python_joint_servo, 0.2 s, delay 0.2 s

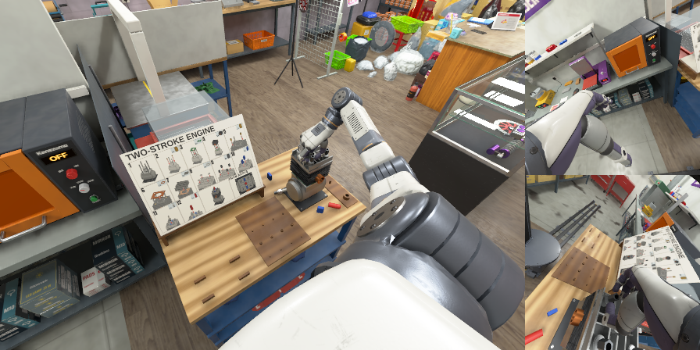R joints 19 53 16 54 76 -105 -101, 423 -601 243, 0 0 -100, 33 94 0, 11, tips 17 29 107, 18 66 108, 6 44 74, -10 40 66, -21 39 60. L joints -13 67 52 118 85 -95 16, 395 466 514, 0 -17 -98, -100 -1 0, 96, tips 15 12 123, 21 -106 124, 4 -106 125, -13 -107 122, -28 -104 102. Torso joints 905. Base. Head -44 47. Camera 107 -56 816, 49 -48 -73, -70 -72 0
right.servo_j([0.340, 0.926, 0.278, 0.941, 1.326, -1.831, -1.767])
right.gripper.move(0.011)
right.move_thumb(0.017, 0.029, 0.107)
right.move_index(0.018, 0.066, 0.108)
right.move_middle(0.006, 0.044, 0.074)
right.move_ring(-0.010, 0.040, 0.066)
right.move_little(-0.021, 0.039, 0.060)
left.servo_j([-0.228, 1.171, 0.909, 2.052, 1.477, -1.652, 0.278])
left.gripper.move(0.096)
left.move_thumb(0.015, 0.012, 0.123)
left.move_index(0.021, -0.106, 0.124)
left.move_middle(0.004, -0.106, 0.125)
left.move_ring(-0.013, -0.107, 0.122)
left.move_little(-0.028, -0.104, 0.102)
torso.move(0.905)
base.move(0.000, 0.000, 0.000)
head.move(-0.770, 0.819)

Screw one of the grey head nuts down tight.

right.servo_j([0.294, 0.917, 0.327, 0.985, 1.327, -1.793, -1.681])
right.gripper.move(0.005)
right.move_thumb(0.017, 0.030, 0.106)
right.move_index(0.019, 0.057, 0.108)
right.move_middle(0.006, 0.044, 0.075)
right.move_little(-0.021, 0.039, 0.059)
